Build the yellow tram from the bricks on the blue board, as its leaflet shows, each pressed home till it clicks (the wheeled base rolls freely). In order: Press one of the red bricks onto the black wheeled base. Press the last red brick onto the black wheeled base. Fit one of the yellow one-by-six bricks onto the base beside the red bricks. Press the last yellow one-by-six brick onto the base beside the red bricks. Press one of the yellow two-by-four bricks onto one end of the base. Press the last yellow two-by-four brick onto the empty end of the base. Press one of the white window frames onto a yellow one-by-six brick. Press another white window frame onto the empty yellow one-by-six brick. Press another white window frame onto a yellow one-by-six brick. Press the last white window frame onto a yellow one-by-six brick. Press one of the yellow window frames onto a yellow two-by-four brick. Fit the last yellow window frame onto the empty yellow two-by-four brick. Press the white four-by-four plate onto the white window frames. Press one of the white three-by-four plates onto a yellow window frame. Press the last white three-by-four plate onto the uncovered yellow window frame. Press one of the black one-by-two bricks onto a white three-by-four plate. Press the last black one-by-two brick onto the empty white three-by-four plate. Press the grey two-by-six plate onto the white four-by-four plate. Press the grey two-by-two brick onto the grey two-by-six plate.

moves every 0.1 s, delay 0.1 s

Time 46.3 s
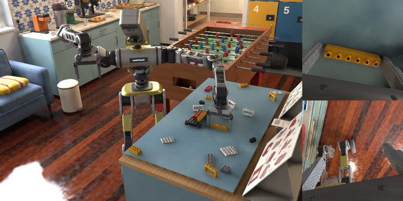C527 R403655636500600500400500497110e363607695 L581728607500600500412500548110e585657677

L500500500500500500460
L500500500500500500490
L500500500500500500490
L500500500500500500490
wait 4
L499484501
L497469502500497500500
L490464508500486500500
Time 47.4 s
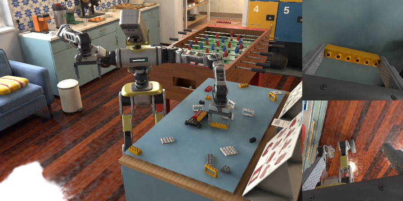C527 R403655636500600500400500497110e363607695 L580724607500600500412500547095e585656677

L482468515500475500500e508483514
L476477519500468500500
L473486522501464500500
L473492522501462500500
L473493521500462501500
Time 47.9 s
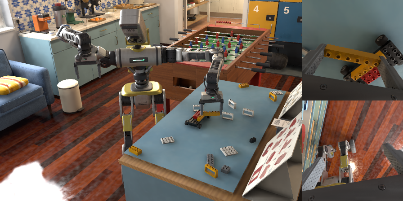C527 R403655636500600500400500497110e363607695 L570711615500600500400500502095e589649685

L473494522500462501500
L473495522500462500500
L473496521500464500500
L475498520501466501500
L481503516501473501500
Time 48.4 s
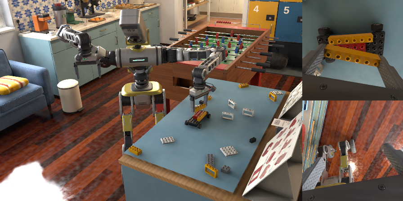C527 R403655636500600500400500497110e363607695 L554708628501600499427500431095e592649690

L487507511500481500500e501498502
L493505505500490500500
hold
L500500500
hold
hold
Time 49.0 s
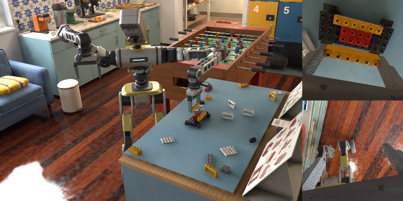C527 R403655636500600500400500497110e363607695 L549710632500600500446500416095e592648690

L499509500
L499517500
L499519501
L500516500
L500511499
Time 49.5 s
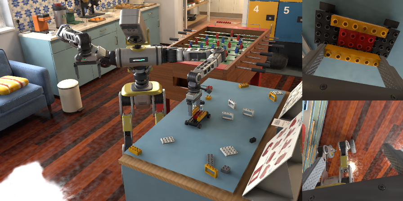C527 R403655636500600500400500497110e362607695 L549716633500600500446500416095e592650690

L501506499
L501503500
L501503500
L500503500
L500504500
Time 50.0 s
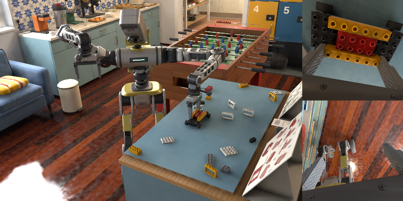C527 R403655636500600500400500497110e363607695 L549719632500600500446500416095e592651689

L500505500
L501507500
L501511500
L501514501
L501512501
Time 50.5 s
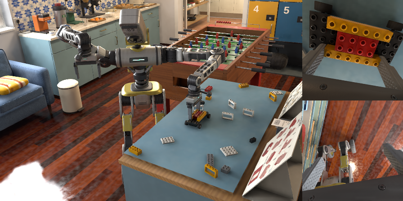C527 R403655636500600500400500497110e362607695 L549720632500600499446500416095e592652689

hold
hold
L502507502
L502502502
L501501502
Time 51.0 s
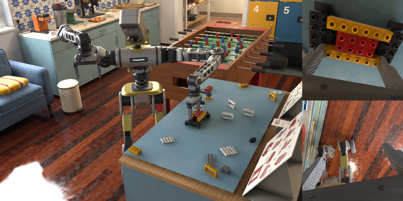C527 R403656636500600500400500497110e362607695 L549720632500600499446500416095e592652689

L501501501500500500510
L500501500500500500508
hold
hold
hold
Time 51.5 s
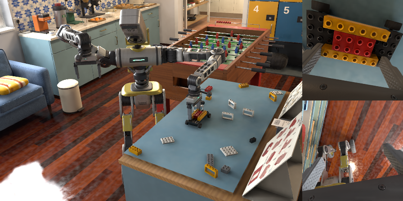C527 R403655636500600500400500497110e363607695 L549721632500600500446500416105e592652689

hold
hold
hold
hold
L501485501
L504470505
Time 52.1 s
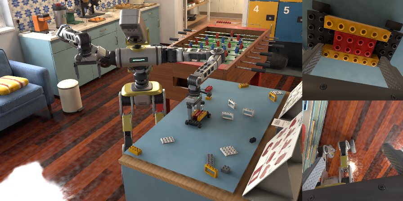C527 R403655636500600500400500497110e363607695 L549720633500600500446500416103e592652689

L516467517500503500500
L529474530500506500485
L539485541500508500500
L544495547500509500500
L545501549500509500500
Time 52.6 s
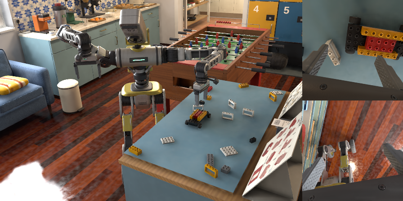C527 R403655636500600500400500497110e363607695 L563707647500600499438500422088e598653707

L545503549501509500500e497524565
L546504549501509499500e491524562
L546505549501509500500e485522557
L546505549501509500500e481516553
L545505548500509500500e479504549
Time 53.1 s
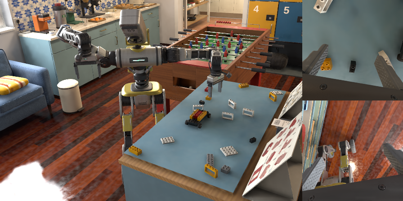C527 R403655636500600500400500497110e363607695 L589708674499600499425499434088e595665743

L546504549501509499500e479493544
L546503549501510499500
L546503549500510499500
L546504548500509499500
L546504548500509500500e488500515
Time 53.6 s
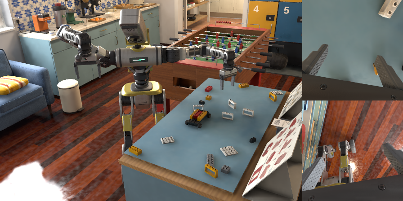C527 R403655636500600500400500497110e362606695 L614710701500600499415499448088e584665765

L546504549501509500500e492502509
L546504549501510499500
L545505547500510499500
L544506546500509499500
L541508542501508499500e508498491
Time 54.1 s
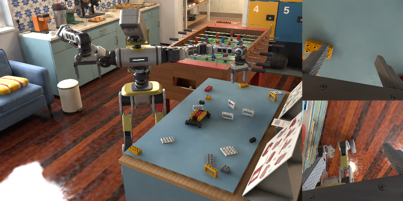C527 R403655636500600500400500497110e362606695 L639713728500600499407499463088e580664770

L532511532501507499500e509503489
L521513521500505500500
L511508509
L504503502
hold
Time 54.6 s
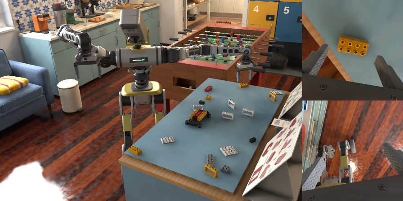C527 R403655636500600500400500497110e363607695 L652717742499600499404499472088e584664765

hold
hold
hold
L499511500
L499521500
L499523500
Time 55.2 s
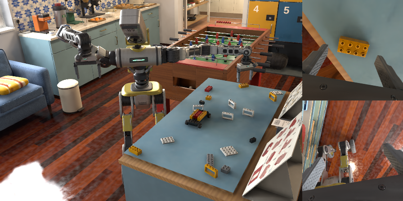C527 R403655636500600500400500497110e363607695 L652719741500600500404500472088e584664765

L499520500
L500513500
L500506500
L500502500
hold
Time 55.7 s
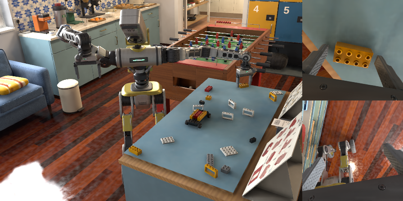C527 R403655636500600500400500497110e363607695 L652728741500600500404500472088e584667765

hold
L500500499500501500460
L500500499500501500460
L500500500500500500460
L500500500500500500490
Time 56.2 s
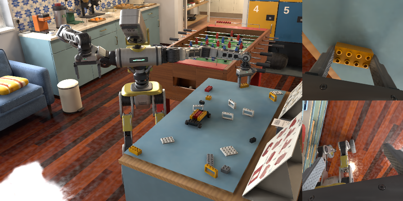C527 R403655636500600500400500497110e363607695 L652728741500600500404500472063e584667765

L500500500500500500490
L500500500500500500490
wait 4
L496486495
L489473488500501500500e495492508
L477471475500503500500e493495510
L467476462500505500500e493498509
L461484454500506500500
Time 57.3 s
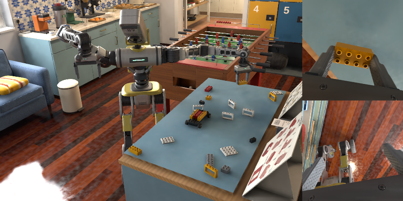C527 R403655636500600500400500497110e363607695 L644718733500600500403500475063e582665768

L458490450500506501500
L456492449500506501500e504502495
L456494448500507501500
L456494448500507501500
L456494448500506501500e515500481
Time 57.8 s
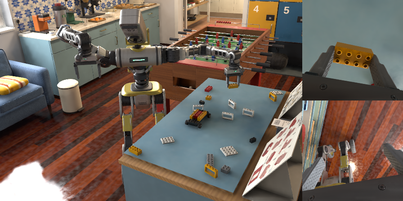C527 R403655636500600500400500497110e363607695 L621713706501600500401501488063e582665768

L456495449499506501500
L458495451499506500500
L466495460500505500500
L476497471500504501500
L488499485
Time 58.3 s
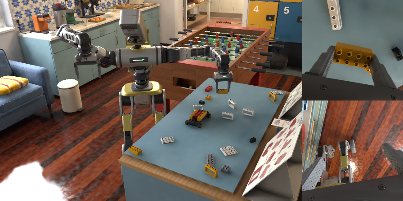C527 R403655636500600500400500497110e363607695 L599710681501600501400501498063e591662754

L496499496
hold
L501500500
hold
B500500493
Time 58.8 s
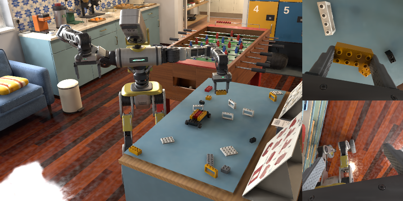C527 R403655636500600500400500497110e363607695 L597709679500600500400500499063e593662750

B500500481
B500500468
R499500500 L499500499 B500500456
R499500501 B500500445
B500500437
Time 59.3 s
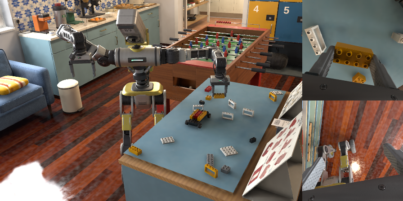C527 R395655642500600500400500506110e360607705 L592710667500600500400500508063e594661739

B500500431
L500500499 B500500428
B500500427
B500500428
B500500432
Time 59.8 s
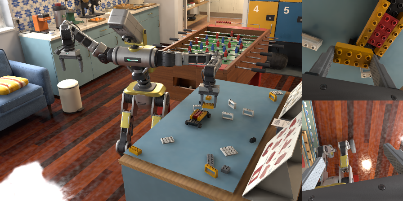C527 R372655668500600500406500535110e356607735 L567710634500600500407500537063e591661705

B500500439
L500499501 B500500448
Le500505502 B500500459
B500500471
R500500499 L501501500 B500500484
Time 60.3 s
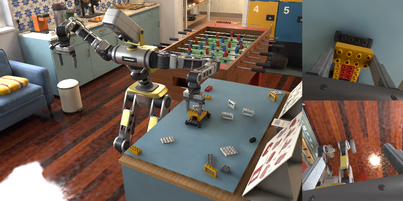C527 R361655689500600500415500553110e360607760 L545709616500600500416500555063e583662679

L502501501
R501500499
hold
R500500500
hold
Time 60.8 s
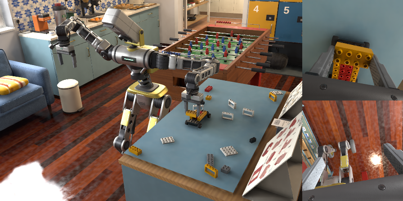C527 R360655690500600500416500555110e361606762 L544710615500600500417500556063e581663676

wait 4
L502508501500499500500
L504516503
L505518503499499501500
L504516502499499501500
L503511502
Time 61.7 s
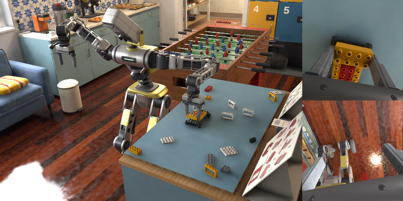C527 R360655690500600500416500555110e360606762 L545715616499600500417500555063e582663679

L501506502
L500503501
L500503500
L500503500
L500503500
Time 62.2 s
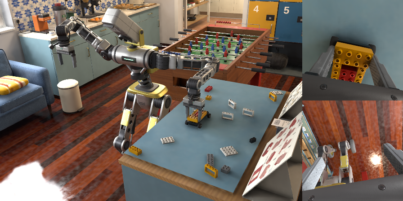C527 R360655690500600500416500555110e360606762 L546719617499600500416500555063e582662680

L500505500
L500507500
L500510501e500504501
L501513501
L501513501
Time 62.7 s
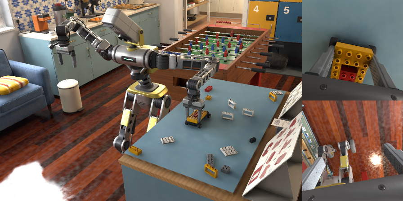C527 R360655691500600500416500555110e360606762 L546720616499600499416500555063e582663680

hold
hold
L501506501
L500502501
L500501500
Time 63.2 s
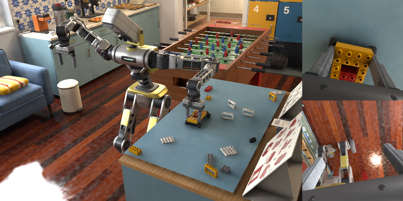C527 R360656691500600500416500555110e360607762 L546720616499600499416500555063e582663680

L500501501500500500510
L500501501500500500508
hold
hold
hold
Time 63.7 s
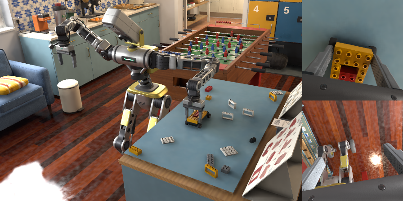C527 R360655690500600500416500555110e361606762 L546721616499600499416500555071e582663680

hold
L497484497
L491469493
L475471482500501500500
L459481471501502500517e486493448
L449491463501502499500e479490439
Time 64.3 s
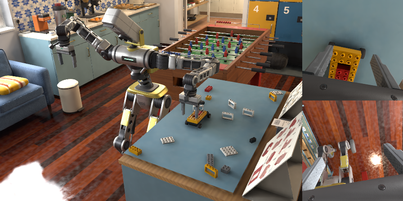C527 R360655690500600500416500555110e361606762 L538710611499600499417500556071e581661673

L445498460500502500500
L444503461500503500500
L444505460500503500500
L443505459500503500500
L443505459499503500500
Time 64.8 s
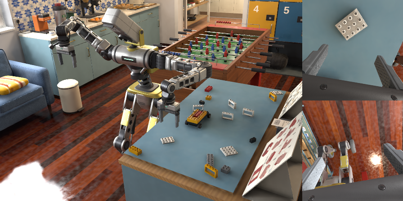C527 R360655690500600500416500555110e360606762 L507710589500600501420500560088e563654640

L444506460499503500500e445493462
L445506460e440495467
L446507460499502501500e437500473
L450509463499503501500
L461512471499502500500
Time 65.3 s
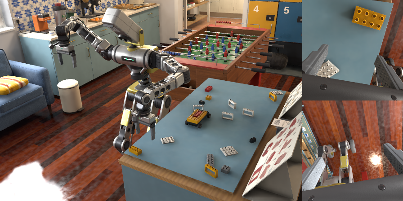C527 R360655690500600500416500555110e360606762 L479712570500600501422500563088e530652620

L474514481499502500500
L488510490
L498504496
hold
hold
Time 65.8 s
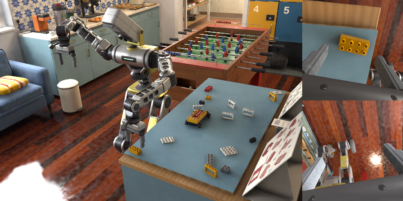C527 R360655690500600500416500555110e360606762 L466717561500600500424500565088e512655616

hold
hold
L501500499
hold
hold
L500500500
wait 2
L498511500
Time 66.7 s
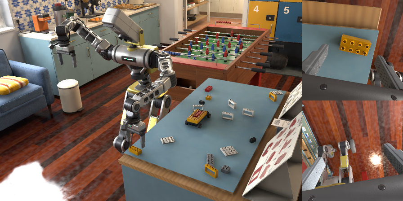C527 R360655690500600500416500555110e360606762 L467717560500600500424500565088e512655616

L496521500500501500500
L497524501
L499520500500501500500
L500513500
L499506500
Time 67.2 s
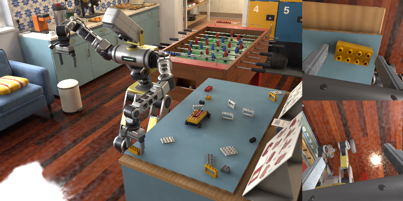C527 R360655690500600500416500555110e360606762 L466727560500600500425500566088e510659616

hold
L500501500
L500500500500500500460
L500500500500500500460
L500500500500500500460
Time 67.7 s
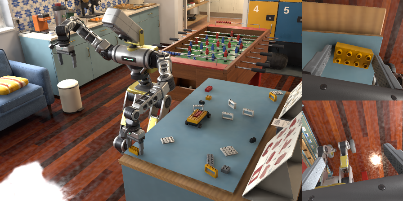C527 R360655690500600500416500555110e360606762 L465728561500600500425500566063e509660616

L500500500500500500490
L500500500500500500490
L500500500500500500490
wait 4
L506486504
L515472509
L531470519500498500500
L544477528501497500500
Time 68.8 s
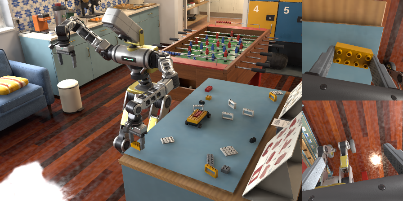C527 R360655690500600500416500555110e360606762 L470721563500600499425500566063e515657617

L553484534501497500500
L557490537501497500500
L558493537501497500500
L559494537501497500500
L559494537501497500500
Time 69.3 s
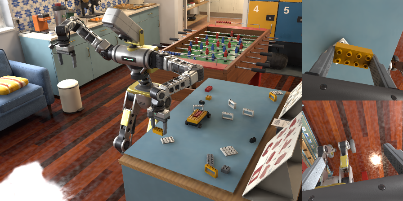C527 R360655690500600500416500555110e360606762 L500713582500600499421500562063e550654629

L559494537501497500500
L558494537501497500500e540510553
L556495535501497499500e532513553
L546496529e523512545
L533497521501498500500e514509533
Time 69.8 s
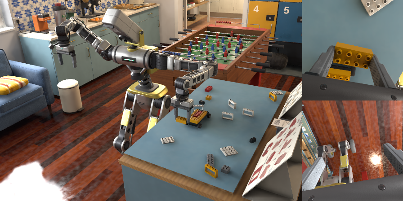C527 R360655690500600500416500555110e361607762 L531710602500600500418500557063e574658656

L518499511
L506500503500500499500
hold
hold
B499500500
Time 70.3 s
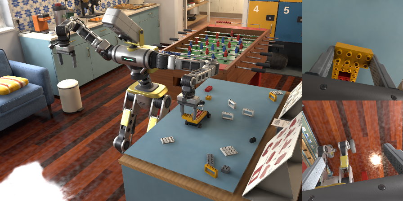C527 R360655690500600500416500555110e360606762 L538709606500600500417500556063e578661665

B492500501
B478500502
B463500503
B452500504
B446500504
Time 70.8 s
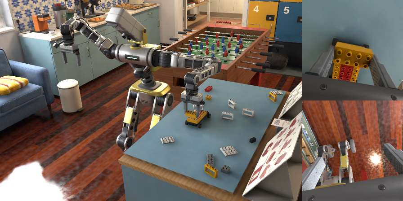C527 R367655699500600500416500554110e365606769 L545709616500600500417500556063e583661673

B444500504
B447500504
B455499504
B467499503
B482500502
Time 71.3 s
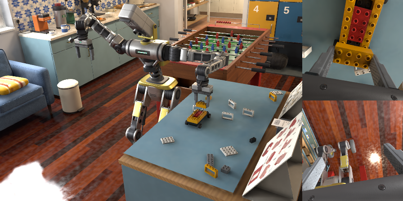C527 R383655722500600500415500553110e380606792 L562709641500600500416500554063e600661700

L499501499
hold
hold
hold
hold
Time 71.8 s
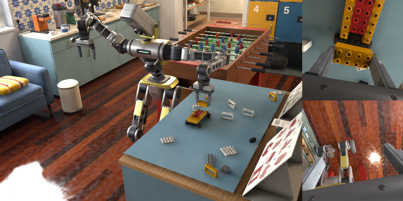C527 R384655723500600500415500553110e382606795 L564709643500600500416500554063e603661704

hold
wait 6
L499500500
hold
hold
hold
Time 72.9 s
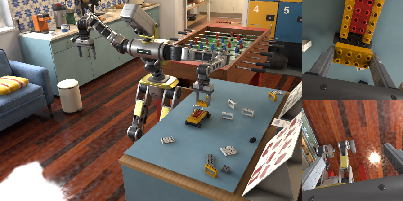C527 R384655723500600500415500553110e383606795 L563710643500600500416500554063e603661704

L500508500
L500516501
L500519501
L500516500
L499510499
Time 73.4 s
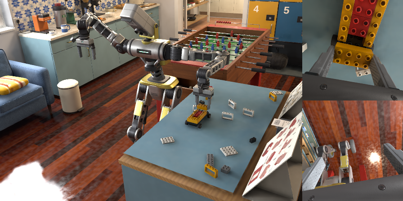C527 R384655723500600500415500553110e383606795 L563716644500600500416500554063e603660704

L499506498
L500503499
L500503500
L500503500
L500503500
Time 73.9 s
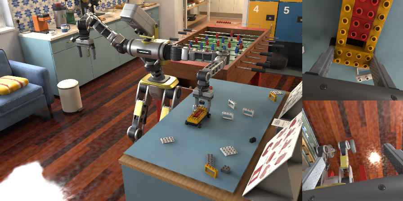C527 R384655723500600500415500553110e383606795 L563719643500600500416500554063e603660704

L500505500
L500507500
L500511501
L501514501
L501512501
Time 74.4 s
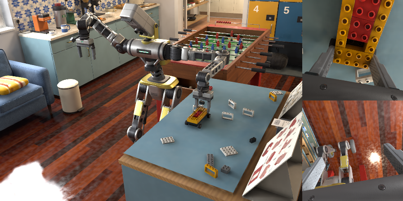C527 R384655724500600500415500553110e382606795 L563720643500600499416501554063e602660703

hold
hold
hold
L501506503
L502502503
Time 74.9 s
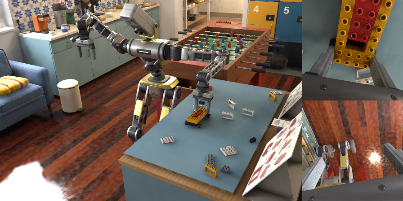C527 R384656724500600500415500553110e382606795 L563720643500600499416500554063e602660703

L501501501
L500501501500500500510
L500501500500500500508
hold
hold
